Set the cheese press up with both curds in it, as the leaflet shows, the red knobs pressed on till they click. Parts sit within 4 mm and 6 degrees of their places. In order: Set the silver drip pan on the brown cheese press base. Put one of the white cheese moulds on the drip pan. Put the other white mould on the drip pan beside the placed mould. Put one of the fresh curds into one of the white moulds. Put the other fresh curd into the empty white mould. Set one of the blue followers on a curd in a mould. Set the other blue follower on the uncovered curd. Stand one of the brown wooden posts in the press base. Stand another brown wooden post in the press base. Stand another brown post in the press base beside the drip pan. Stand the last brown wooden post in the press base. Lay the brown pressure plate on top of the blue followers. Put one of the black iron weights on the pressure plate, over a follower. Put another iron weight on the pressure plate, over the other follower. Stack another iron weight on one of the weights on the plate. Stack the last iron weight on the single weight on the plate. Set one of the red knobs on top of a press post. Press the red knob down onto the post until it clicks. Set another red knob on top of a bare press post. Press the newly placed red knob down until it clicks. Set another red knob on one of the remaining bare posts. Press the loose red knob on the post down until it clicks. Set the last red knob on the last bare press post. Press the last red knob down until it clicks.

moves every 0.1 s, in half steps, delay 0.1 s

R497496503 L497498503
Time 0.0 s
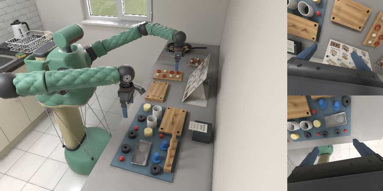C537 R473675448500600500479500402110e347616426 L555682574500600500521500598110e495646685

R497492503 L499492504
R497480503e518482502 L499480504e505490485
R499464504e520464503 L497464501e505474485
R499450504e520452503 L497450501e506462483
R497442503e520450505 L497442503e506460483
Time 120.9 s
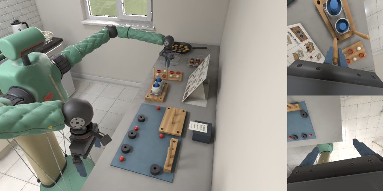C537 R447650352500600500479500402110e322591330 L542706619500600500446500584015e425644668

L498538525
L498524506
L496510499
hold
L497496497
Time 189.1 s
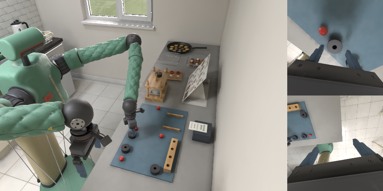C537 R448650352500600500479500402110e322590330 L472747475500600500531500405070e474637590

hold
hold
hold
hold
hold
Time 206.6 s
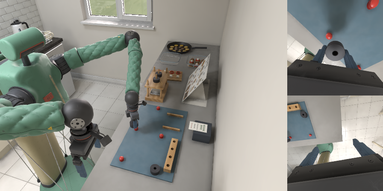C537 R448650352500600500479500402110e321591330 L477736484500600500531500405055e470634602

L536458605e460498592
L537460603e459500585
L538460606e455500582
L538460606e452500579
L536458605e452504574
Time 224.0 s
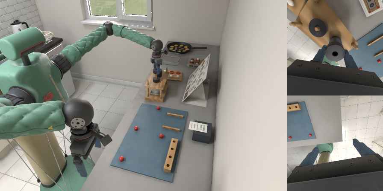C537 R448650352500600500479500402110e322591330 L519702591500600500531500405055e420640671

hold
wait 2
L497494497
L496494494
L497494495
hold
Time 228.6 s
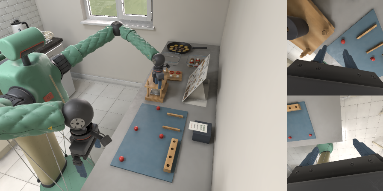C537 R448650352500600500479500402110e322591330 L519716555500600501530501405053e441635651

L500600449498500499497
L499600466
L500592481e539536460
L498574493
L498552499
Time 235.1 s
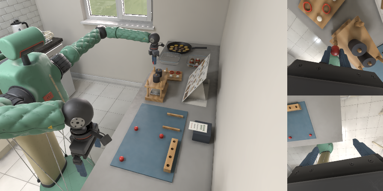C537 R448650353500600500479500402110e322591330 L516705632500600500531500405027e400651684

hold
L497496495
L498494493
hold
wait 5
L496500499
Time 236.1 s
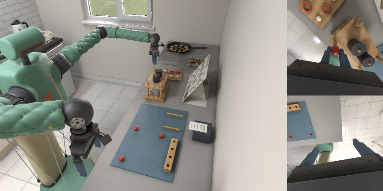C537 R448650353500600500479500402110e322591330 L516705631500600500531500405027e400651684

L496508499
L496520499
L496528499
L496530499
L498526499
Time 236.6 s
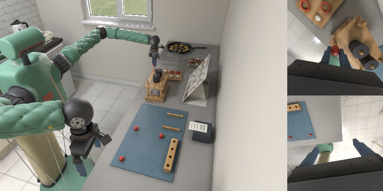C537 R448650352500600500479500402110e322591330 L516710631500600500531500405027e400652684

L498516499
L496508499
hold
hold
hold
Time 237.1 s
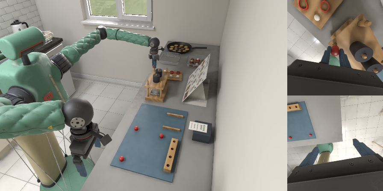C537 R447650352500600500479500402110e322591330 L516713631500600500531500405027e400653684

hold
L498498499500500500511
hold
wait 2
L497494497
L497488497
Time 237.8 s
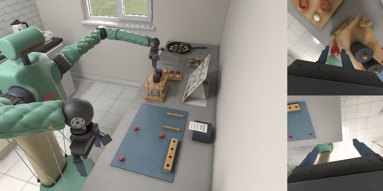C537 R448650353500600500479500402110e322591330 L516714631500600500531500405038e400653684

L497478497
L496466499
L496464499
L496472499
L496484499
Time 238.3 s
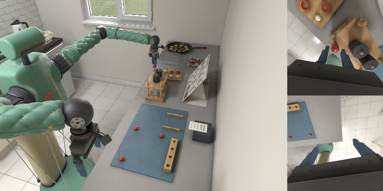C537 R448650352500600500479500402110e322591330 L516708631500600500531500405038e400653684

hold
hold
L498496499500500500462
hold
hold
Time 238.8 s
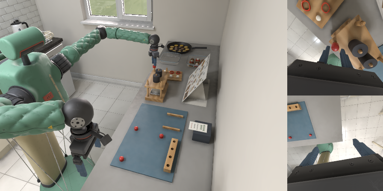C537 R448650352500600500479500402110e322591330 L516707631500600500531500405023e400652684

hold
hold
L497500497
L497504497
L498512499
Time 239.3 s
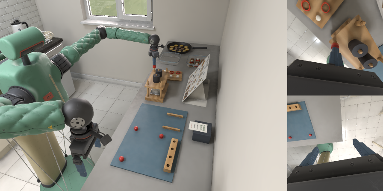C537 R448650352500600500479500402110e322591330 L516708631500600500531500405000e400652684

L498518499
L496524499e515494492
L496534499e513496494
L497536501e513498494
L499538504
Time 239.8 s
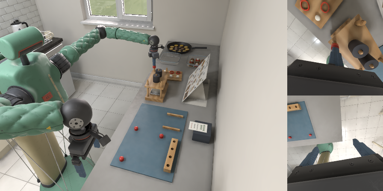C537 R447650352500600500479500402110e322590330 L516709630501600500531500405000e400652684

hold
hold
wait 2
L494542504
L494544504
L494546504
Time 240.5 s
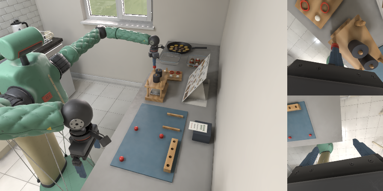C537 R447650352500600500479500402110e323590330 L516709630501600500530500405000e401652684

L496548505
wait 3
L494544504
L494540504
L494524504
L494504504
L494476498
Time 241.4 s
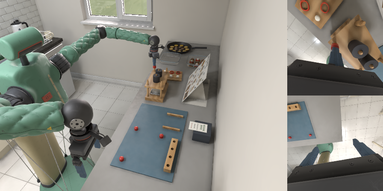C537 R447650352500600500479500402110e323590330 L516709630501600500531500405000e401652684

L490450486500500500510
L481438456500500500507
L472452425500500500509e524472485
L468474401e532470481
L470492389e540470476
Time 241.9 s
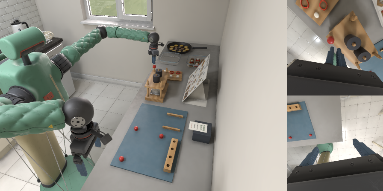C537 R447649353500600500479500402110e322591330 L514700623500600500531500405009e402650683

L469508384500500500503e545474473
L469516384500500500506e548474470
L468520388e551474467
L466522389497500501504e555472462
L464520387
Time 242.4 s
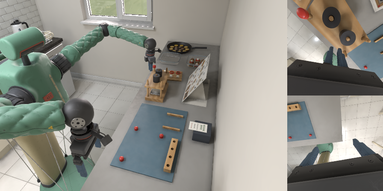C537 R448650352500600500479500402110e322591330 L506702594500600501531501405014e411644678

L468520388498500499503
L467522385
L468522388500500500504e571470440
L468522388e573468434
L468522388500500500503e574472430
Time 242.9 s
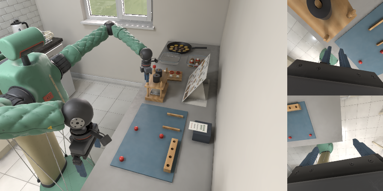C537 R448650352500600500479500402110e322591330 L498708565500600500531500405025e424637667

L468524390e573480428
L468524390498500499504e572480423
L468526390e576486414
L469528390498500499503e574488411
L471534393e572492406
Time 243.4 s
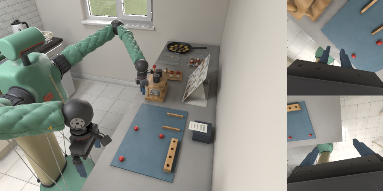C537 R447650352500600500479500402110e322591330 L490715536500600501531501405032e442631649

L470536395498500499504e569496401
L469542397
L471546397500500500503
L471556404
L473564411498502499503e557526399
